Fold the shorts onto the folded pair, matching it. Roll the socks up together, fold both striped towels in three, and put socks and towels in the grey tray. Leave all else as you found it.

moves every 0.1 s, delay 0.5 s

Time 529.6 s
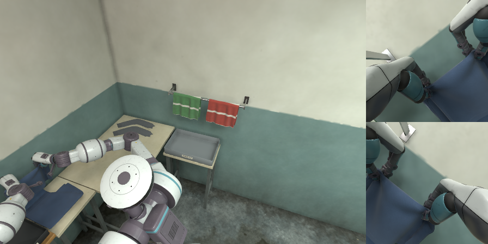C536 R263759480443579523422439516002t522542654i530564655m508564656e406754533 L245759435443579523567561458003t522457654i531434656m506434655e321717300

R512512496e507503504 L512512494
R511512496e507505504 L511512495
R510512497e504506502 L509512496
R508510497e504505502 L507510496
R506508498e504504502 L505508497
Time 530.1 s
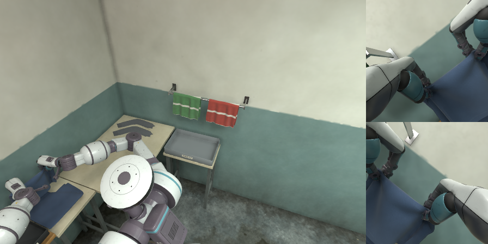C536 R270763477443579523422439516002t522542654i530564655m508564656e409756534 L252763432443579523567561458003t522457654i531434656m506434655e322719296

R504505499e502502501 L504505498
hold
hold
hold
L500500499
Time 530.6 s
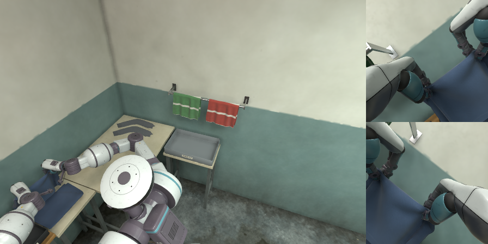C536 R276769475443579523422439517002t522542654i530564655m508564656e412759536 L257769430443579523567561458003t522457654i531434656m506434655e322722293

hold
hold
hold
hold
hold
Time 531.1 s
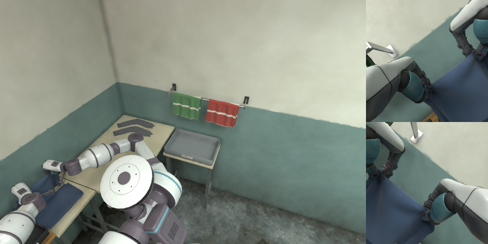C536 R276770475443579523422439516002t522542654i530564655m508564656e412759536 L258770430443579523567561458003t522457654i531434656m506434655e322722293

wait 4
R502501500 L501501499
R505503499 L504503498
R507505498 L507505497
R509506498 L508506496
R511508497 L510509495
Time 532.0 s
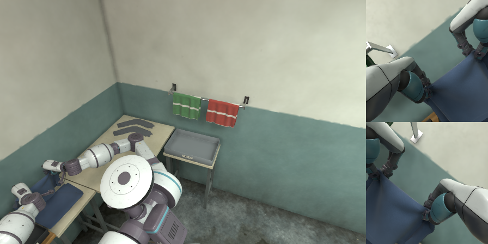C536 R276770475443579523422439516002t522542654i530564655m508564656e412759536 L258770430443579523567561458003t522457654i531434656m506434655e322722293

R512510496 L512511494
R513512495 L512512494
R513512495e506503503 L512512494e500510494
R512512496 L512512494
R512511496 L512512494
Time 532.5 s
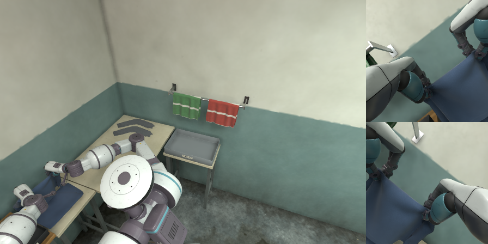C536 R281773473443579523422439517002t522542654i530564655m508564656e414762537 L262773429443579523567561458003t522457654i531434656m506434655e322724291

R513512496 L512512494
R513513496 L512513494
R512513496 L512513494
R512513496 L511513495
R512513496e506504502 L511513495
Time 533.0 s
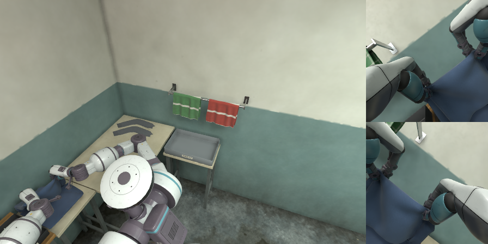C536 R287779470443579523422439516002t522542654i530564655m508564656e418765539 L269779426443579523567561458003t522457654i531434656m506434655e322728288

R512513496e505504501 L512513494
R511513496e505504502 L512513494
R512514496 L511514494
R512514497 L511513495
R511513497 L511513495
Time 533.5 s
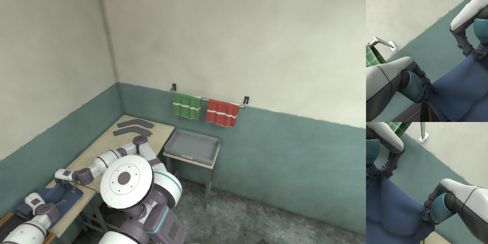C536 R294786468443579523422439516002t522542654i530564655m508564656e421768539 L276786423443579523567561458003t522457654i531434656m506434655e323731287

R511513496 L511514494
R512514496 L511514494
R512514496 L510513494
R511513496 L511513495
R511513497e504504500 L511514495
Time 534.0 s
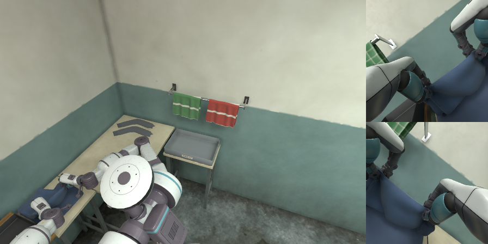C536 R300793465443579523422439516002t522542654i530564655m508564656e424772540 L282793421443579523567561458003t522457654i531434656m506434655e323735285

R512513497500500499500e505503501 L510514494500500499500
R512513496e504505500 L511514494
R511514496500500499500e504506500 L511514495499500499500
R511514497 L510513495
R511513497500500499500 L510513495499500499500
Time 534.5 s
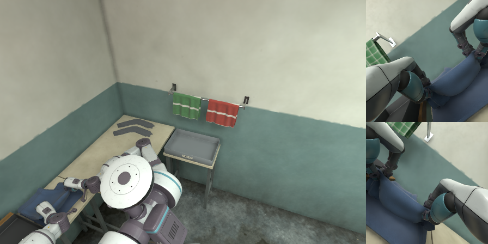C536 R306800463443579523422439517002t522542654i530564655m508564656e426776540 L288800418443579523567561458003t522457654i531434656m506434655e323739284

R510512496500500498500 L510512495
R509510497 L508510495499499499500
R506508498500500499500 L506508496
R504506499 L504506497
R502503500500500499500
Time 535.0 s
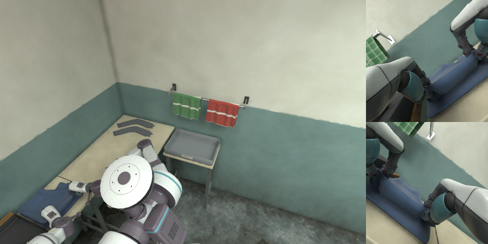C536 R312806460444580522422440517002t522542654i530564655m508564656e428779540 L294806416444580523568560457003t522457654i531434656m506434655e323742284

R501501500
hold
hold
R500500501i498473487m499486492 L499500499t504462484
R499498501t503529489i498484493m499495495 L498499500t502474490i498517493m500504496
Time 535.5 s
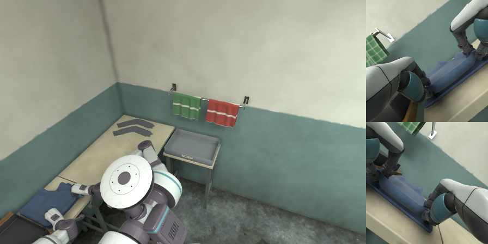C536 R316811459445581522421442517002t522542654i530564655m508564656e430782540 L298810414445581522569559457003t522457654i531434656m506434655e322744284

R499497501t501504497i499507499m498514500 L498497500t500498497i499494498m499488499
R498497502t500486499i500520500m500523499 L498497500t499515500i499480500m500482500
R498497502t500482500i501522500 L497497500t500518500i499478499m500483499
R498497501t500480500i501522498m500516499 L498497500t500520501i499477498m500484500
R498497500t500492500i501509499m500507500 L498496501t500508500i500491499m500492500
R498496500t500499500i500501499m500502500 L498496501t500501500i500498500
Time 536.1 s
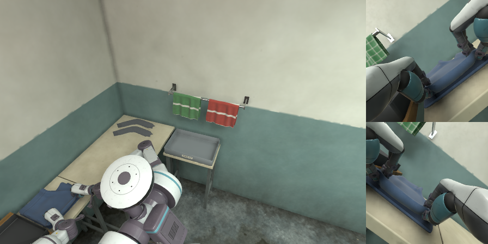C536 R315810459445581522420442517005t521543654i529568656m506568655e429781540 L297810414445581522569559457005t522457653i531433656m506431654e322744284

R498497500e497495500 L498497501
R498497500t500502500 L499498500
L499498500i500501500m500501500
R499498500 L499498500
hold
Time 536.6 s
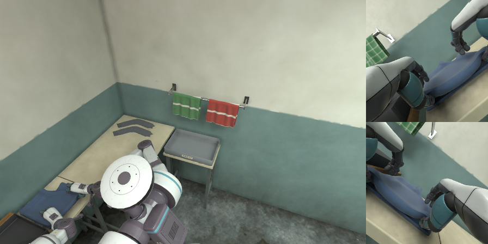C536 R314808460446581522420442517046t521525653i530591655m506590655e429780540 L296808415445581522569559457046t522475653i530409654m506410654e323743284

L500500500
R503500499 L503500499
R506499498 L506499498500500499500
R510496497 L509496497
R512493496500500499500 L512493496
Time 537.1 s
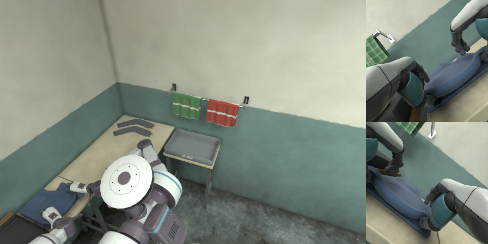C536 R314807460446581522420442517043t521526653i530589655m506589655e428779540 L295807415445581522569559457043t522474653i530410655m506411654e323742283

R512489496499500498500 L513489495499500498500
R511484496499500496500e498486503 L511484495498500496500
R508480498498500494500 L507480496497500494500e505485492
R506478500497500492500 L504478497497500493500
R503478501497500491500e496479502 L502478497497500492500
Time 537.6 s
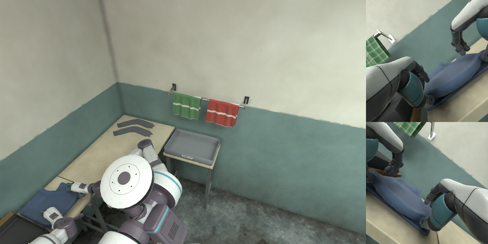C536 R317806459446581522420442517043t521526653i530589655m506589655e429779541 L298806414446581522569558457043t522474653i530411655m506411654e323742283

R501476502497500492500e496476501 L500476498496500491500
R499477503497500492500e496479501 L498477499496500491500
R498479505497500491500e496482501 L496479500497500492500e506484497
R495478507496500492500e497481501 L493478502497500492500e505485498
R494479509497500492500 L493479502497499492500
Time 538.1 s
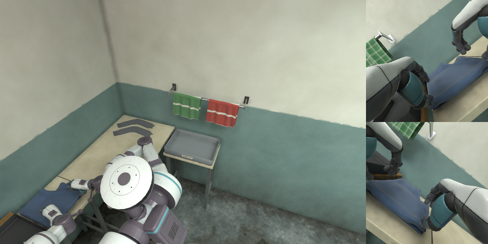C536 R322795457455588518414452519043t522526653i530589655m506589655e428770542 L303795411455587518575548455043t522474653i530411655m506411654e326732278

R494479510497499492500 L493479503497499492500
R493479509497499492500 L492480503497499492500
R493480510497499492500 L491480503497499493500
R492481510497499493500 L491480503497499493500
R493483509497499494500 L493483503498500493500
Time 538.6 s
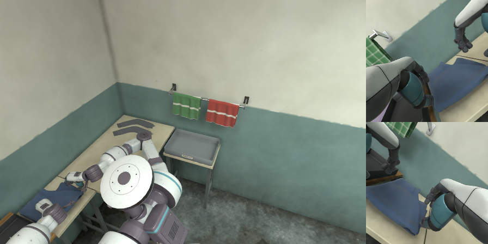C536 R321784460469594513408467522042t522526653i530589655m506589655e426760543 L301784411469594512582533453043t522474653i530411655m506411654e329722278

R494485507498500495500e497487499 L494486503498500495500
R496489505499500496500 L495489502498499496500e498497505
R497493504499500497500 L497492501e499498503
R498498502 L498497501500500499500
hold
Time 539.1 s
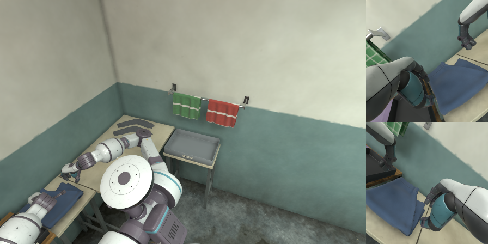C536 R318773465483598506404482521042t522526653i530589655m506589655e424753543 L298773413483598507586518452043t522474653i530411655m506411654e330714280

hold
hold
B501500498
B504498490
B509496480
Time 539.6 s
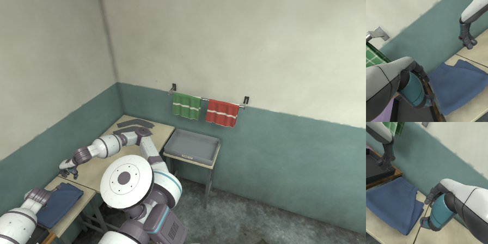C536 R316770467487599505403487522042t522526653i530589655m506589655e423750542 L296770413487599505587514453043t522474653i530411655m506411654e330712282

B514494469
B518492459
B522490450
B525488442
B528486435
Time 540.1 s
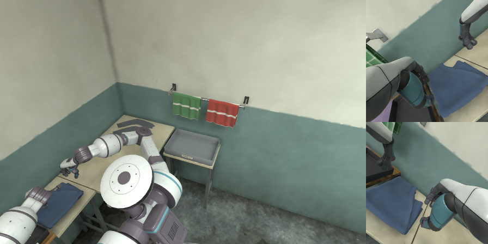C536 R318770470487599505404486523042t522526653i530589655m506589655e425750543 L296770417487599506586514451043t522474653i530411655m506411654e328712284

B530485430
B532484426
B533484423
B534483421
B534483421
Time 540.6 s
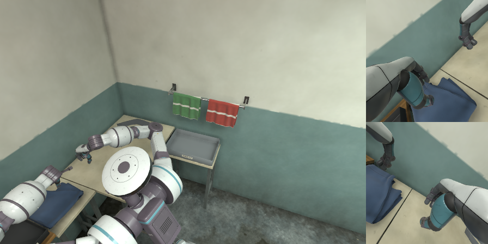C536 R332770512489599508411486543042t522526653i530589655m506589655e453750561 L300770464488599508574514434043t522474653i530411655m506411654e303712329

B533484423
L501500500500500500500 B531484426
B530485430
B527487436
B524489443
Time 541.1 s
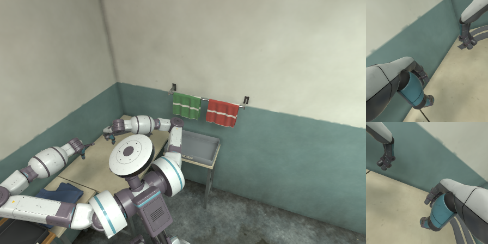C536 R361770559491599510425486565042t522526653i530589655m506589655e487750574 L318770521491599511554514417043t522474653i530411655m506411654e287712382

L499499498 B521490452
B518492461
R500499499 B513494470
B508497480
B504499491
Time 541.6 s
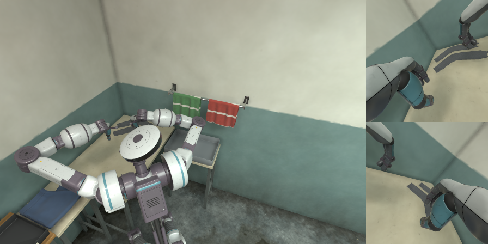C536 R403770597494599512445487582042t522526653i530589655m506589655e529750578 L352770572494599512530513406043t522474653i530411655m506411654e285712448

hold
hold
hold
hold
R498502504500501500500t500499500i500501500m500502500 L497501499t500499500i500501500
